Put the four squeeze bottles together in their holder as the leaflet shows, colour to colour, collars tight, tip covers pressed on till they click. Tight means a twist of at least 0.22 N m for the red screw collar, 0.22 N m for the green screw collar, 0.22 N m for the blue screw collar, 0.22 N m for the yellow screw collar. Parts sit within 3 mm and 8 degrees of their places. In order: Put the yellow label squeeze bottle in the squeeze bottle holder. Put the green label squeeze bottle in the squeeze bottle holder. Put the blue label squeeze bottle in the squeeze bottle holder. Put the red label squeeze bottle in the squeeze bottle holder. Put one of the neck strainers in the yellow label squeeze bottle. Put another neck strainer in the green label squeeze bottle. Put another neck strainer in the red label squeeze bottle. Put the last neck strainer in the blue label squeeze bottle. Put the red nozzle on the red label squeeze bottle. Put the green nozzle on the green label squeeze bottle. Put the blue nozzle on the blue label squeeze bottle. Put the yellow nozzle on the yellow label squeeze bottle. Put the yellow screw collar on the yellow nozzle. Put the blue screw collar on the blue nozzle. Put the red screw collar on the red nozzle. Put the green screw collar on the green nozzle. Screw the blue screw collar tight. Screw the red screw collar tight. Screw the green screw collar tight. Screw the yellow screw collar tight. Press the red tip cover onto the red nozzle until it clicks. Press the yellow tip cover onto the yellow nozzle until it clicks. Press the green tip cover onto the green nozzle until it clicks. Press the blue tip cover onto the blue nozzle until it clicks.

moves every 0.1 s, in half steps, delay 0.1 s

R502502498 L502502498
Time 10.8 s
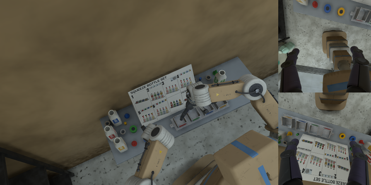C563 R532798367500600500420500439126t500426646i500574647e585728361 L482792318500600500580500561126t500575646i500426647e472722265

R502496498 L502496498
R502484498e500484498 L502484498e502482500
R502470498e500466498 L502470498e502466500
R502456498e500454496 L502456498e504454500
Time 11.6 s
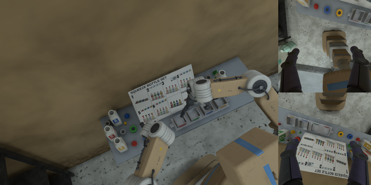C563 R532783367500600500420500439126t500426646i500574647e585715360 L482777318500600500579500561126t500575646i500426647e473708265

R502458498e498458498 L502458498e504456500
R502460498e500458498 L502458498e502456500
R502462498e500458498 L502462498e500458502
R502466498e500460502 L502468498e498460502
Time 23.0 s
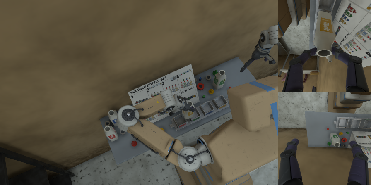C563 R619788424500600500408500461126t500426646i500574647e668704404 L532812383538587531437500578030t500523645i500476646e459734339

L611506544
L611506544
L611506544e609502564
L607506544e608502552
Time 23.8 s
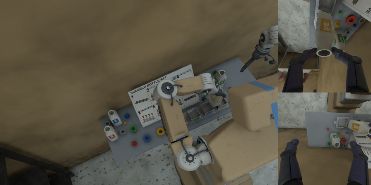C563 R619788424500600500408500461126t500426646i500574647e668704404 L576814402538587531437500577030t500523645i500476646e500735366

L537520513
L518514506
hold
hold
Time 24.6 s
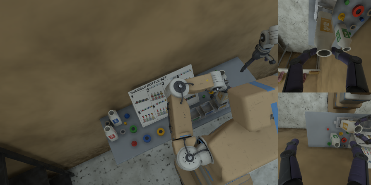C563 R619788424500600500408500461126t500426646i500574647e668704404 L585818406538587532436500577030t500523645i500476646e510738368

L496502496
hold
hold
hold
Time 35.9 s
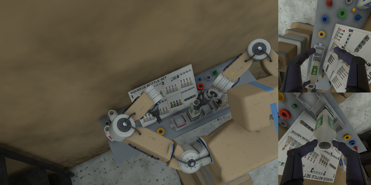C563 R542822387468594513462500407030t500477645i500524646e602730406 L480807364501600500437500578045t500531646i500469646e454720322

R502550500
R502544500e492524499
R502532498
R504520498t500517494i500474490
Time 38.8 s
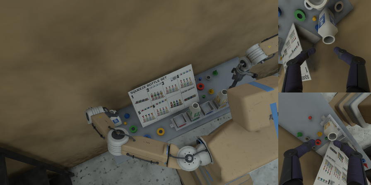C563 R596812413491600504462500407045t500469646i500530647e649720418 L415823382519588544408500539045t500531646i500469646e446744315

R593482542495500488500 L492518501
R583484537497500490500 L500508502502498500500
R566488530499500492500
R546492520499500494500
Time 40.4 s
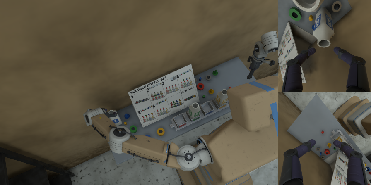C563 R619807424500600500462500407045t500469646i500530647e668719414 L413827383519587546407500537045t500531646i500469646e447748318

L502532500
L502526500
L502520498
hold
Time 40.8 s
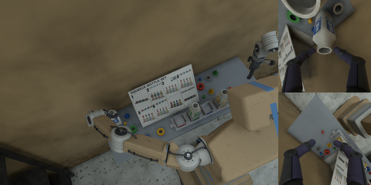C563 R619807424500600500462500407045t500469646i500530647e668719414 L413833383519587546407500537045t500531646i500469646e447753319

hold
hold
Lt500495500i500504500
hold
Lt500495500i500504500
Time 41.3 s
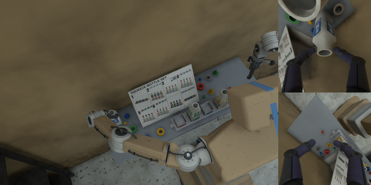C563 R619807424500600500462500407045t500469646i500530647e668719414 L413834383519587546407500537041t500529646i500471646e447753319

Lt500495500i500504500
Lt500495500i500504500
Lt500498500i500504500
Lt500493498i500511497
Lt500485494i500524491
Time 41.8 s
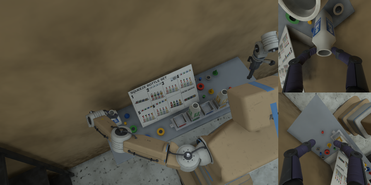C563 R619807424500600500462500407045t500469646i500530647e668719414 L413834383519587546407500537034t500524646i500474647e447753319

Lt500477491i500533486
Lt500478491
Lt500478491
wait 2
L504480496
L511460491
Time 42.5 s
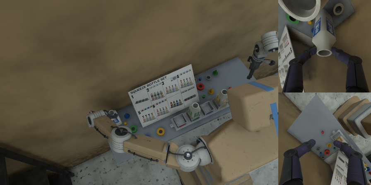C563 R619807424500600500462500407045t500469646i500530647e668719414 L413834383519587546407500537030t500523645i500476646e447753319

L530442479
L551434464
L568436456
L582440453
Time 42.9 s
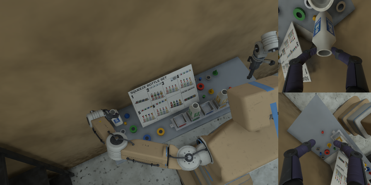C563 R618807424500600500462500407045t500469646i500530647e668719414 L419823379518587547407499537030t500523645i500476646e444745307

L594446458
L599452467
L604460481
L607464493
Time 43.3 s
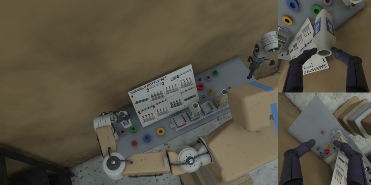C563 R619807424500600500462500407045t500469646i500530647e668719414 L437812371517586547407499537030t500523645i500476646e444743288

L610470508
L611476518
L610482528e498474540
L609486534
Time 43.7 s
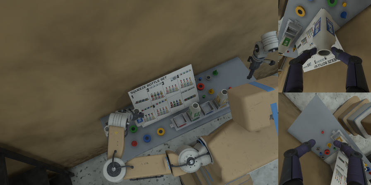C563 R619807424500600500462500407045t500469646i500530647e668719414 L459805372517587547407499537030t500523645i500476646e444742286

L609490538
L607494540
L604494545
L604498547e523464602
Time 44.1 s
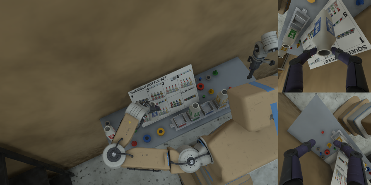C563 R619807424500600500462500407045t500469646i500530647e668719414 L481803380518587546407499537030t500523645i500476646e444736300

L602500547e535464605
L602500549e545470608
L602502551e553476607
L602502553e563480604
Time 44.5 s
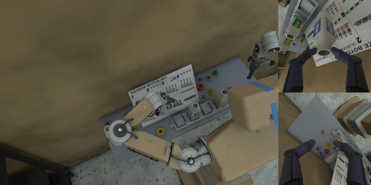C563 R619807424500600500462500407045t500469646i500530647e668719414 L501802391518587546407499537030t500523645i500476646e451729322

L600506553e570486597
L598506549e575492587
L600510545e581496581
L603514537e586502574
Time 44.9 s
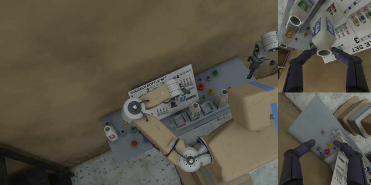C563 R619807424500600500462500407045t500469646i500530647e668719414 L522803402518587546407500537030t500523645i500476646e466726344

L604516523e587504564
L606522505e587508556
L600528481e584510546
L590534460e575510535
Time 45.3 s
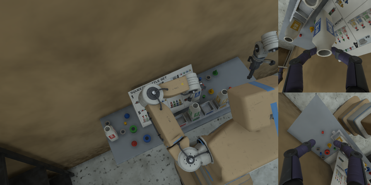C563 R619807424500600500462500407045t500469646i500530647e668719414 L547807408518587546407500537030t500523645i500476646e489727360

L577538447
L559538449
L538536459
L521532472
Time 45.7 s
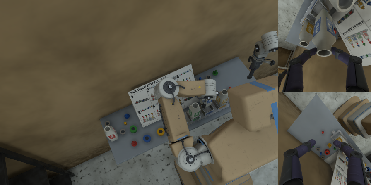C563 R619807424500600500462500407045t500469646i500530647e668719414 L562815398518587546407500537030t500523645i500476646e502731365

L507520485
hold
hold
hold
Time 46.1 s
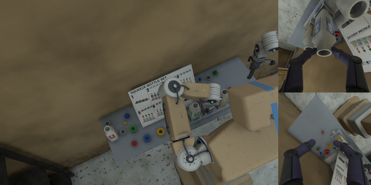C563 R619807424500600500462500407045t500469646i500530647e668719414 L564818396518587546407500537030t500523645i500476646e504732366

hold
hold
L498502496
L496502496
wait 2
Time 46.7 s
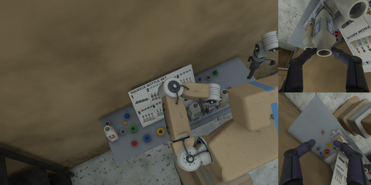C563 R619807424500600500462500407045t500469646i500530647e668719414 L563818396518587546407500537030t500523645i500476646e504732366

L500500498
L500502498
L498514498
L498528498502498498500
L498540498
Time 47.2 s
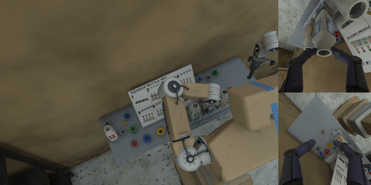C563 R619807424500600500462500407045t500469646i500530647e668719414 L563820396518587546407500537030t500523645i500476646e503735366

L498550496
L498550496
L500544496
L500532498
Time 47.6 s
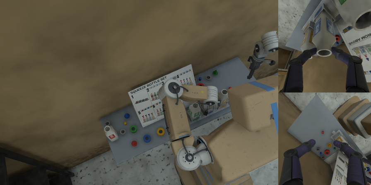C563 R619807424500600500462500407045t500469646i500530647e668719414 L563828396519586547407500537030t500523645i500476646e504741367

L498522498t500483494i500525491
Lt500494498i500509498
L498504496t500501500i500499500
Lt500503500i500497500
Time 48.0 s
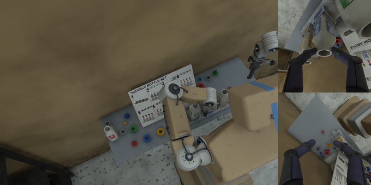C563 R619807424500600500462500407045t500469646i500530647e668719414 L563833396519586547407500536031t500523645i500475646e504745368

Lt500505500i500495500
hold
Lt500503500i500498500
Lt500502500
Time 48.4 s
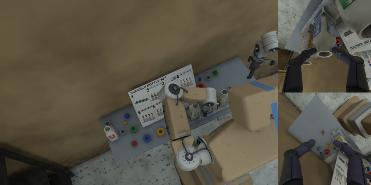C563 R619807424500600500462500407045t500469646i500530647e668719414 L563833396519586547407500537041t500528646i500471646e504745368

Lt500502500i500499500
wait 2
L500486498e502478498
L496470498
L485464493498500500500
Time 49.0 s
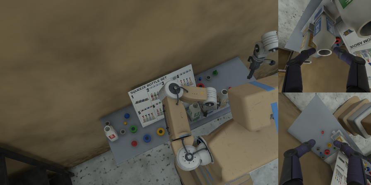C563 R619807424500600500462500407045t500469646i500530647e668719414 L563830396519586547407500537044t500530646i500470646e504741367

L465466489t500502500i500498500
L435474484496500502500
L412482478494500503500
L396490473492500503500
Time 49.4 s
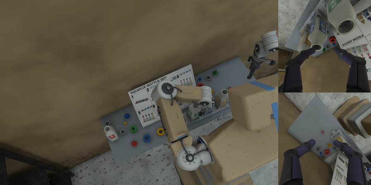C563 R619807424500600500462500407045t500469646i500530647e668719414 L553824394518587545407500536047t500532646i500468646e496737365

L392494472492500503500
L390496472490500505500e399484437
L388498472490500505500e406484427
L390498472490500505500
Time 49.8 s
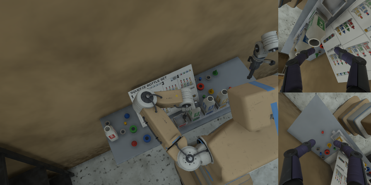C563 R619807424500600500462500407045t500469646i500530647e668719414 L530823388516590540407500537048t500532646i500468646e475734354

L390498472488500505500
L388498472488500505500
L390500472488500505500
L390500472487500507500e453496422
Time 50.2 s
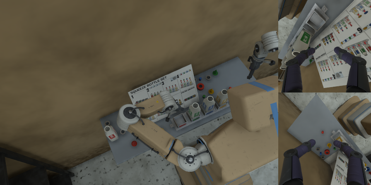C563 R619807424500600500462500407045t500469646i500530647e668719414 L507822382513594532407501537048t500532646i500468646e458733337

L388500472487500507500e464492427
L388500472488500505500e472494431
L390502474488500505500
L390502474487500507500
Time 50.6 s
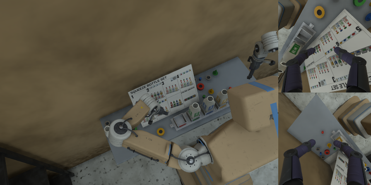C563 R619807424500600500462500407045t500469646i500530647e668719414 L484822376510597524407501537048t500532646i500468646e449733320

L392500472487500507500
L390500472489500507500
L388502472489500507500
L388502472487500507500
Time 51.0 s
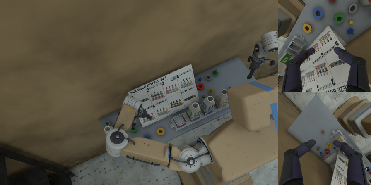C563 R619807424500600500462500407045t500469646i500530647e668719414 L461822371507598516407501537048t500532646i500468646e446734311

L388502472487500507500
L390502474489500507500
L390502474489500507500
L390502474491500507500
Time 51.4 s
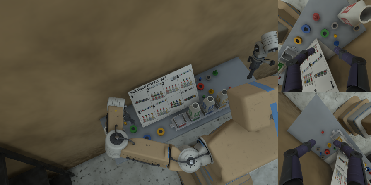C563 R619807424500600500462500407045t500469646i500530647e668719414 L437822365505600508407501537048t500532646i500468646e446735310

L394502475491500507500
L400506475491500507500
L413510480493500505500
L437518486495500506500
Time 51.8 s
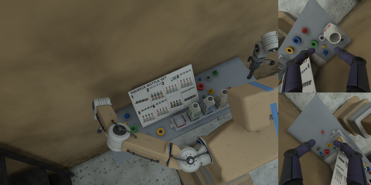C563 R619807424500600500462500407045t500469646i500530647e668719414 L415823359502600502407501537048t500532646i500468646e448736317

L463520493e511532537
L482514496
hold
hold
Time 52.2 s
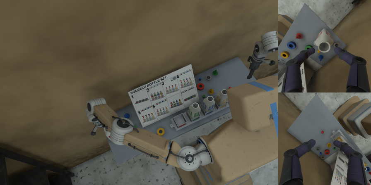C563 R618807424500600500462500407045t500469646i500530647e668719414 L408826358501600501407500537048t500532646i500468646e450742325

hold
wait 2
L504502500
hold
L504502498
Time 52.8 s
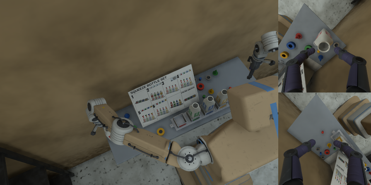C563 R619807424500600500462500407045t500469646i500530647e668719414 L408826358500600501407500537048t500532646i500468646e450742325

hold
hold
L504512498
L506524501
